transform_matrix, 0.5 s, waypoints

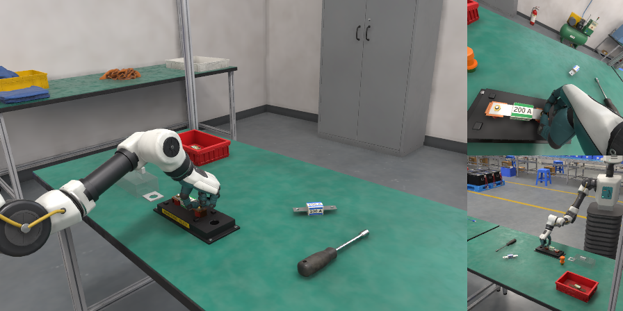R 574 -389 41, 4 18 -98, 82 -57 -7, 0, tips 18 36 106, 19 56 107, 6 44 66, -10 42 58, -21 41 53. Base. Camera -121 -950 513, 78 51 -35, 53 -84 -4
matrix: 0.570 0.820 0.041 0.574 0.803 -0.567 0.183 -0.389 0.173 -0.072 -0.982 0.041; gripper: 0.000; thumb: 0.018 0.036 0.106; index: 0.019 0.056 0.107; middle: 0.006 0.044 0.066; ring: -0.010 0.042 0.058; little: -0.021 0.041 0.053
base: 0.000 0.000 0.000

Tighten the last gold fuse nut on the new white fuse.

matrix: 0.946 0.322 0.043 0.574 0.310 -0.934 0.177 -0.386 0.097 -0.154 -0.983 0.041; thumb: 0.018 0.035 0.107; index: 0.019 0.057 0.107; middle: 0.006 0.044 0.065; ring: -0.010 0.043 0.058; little: -0.022 0.042 0.053
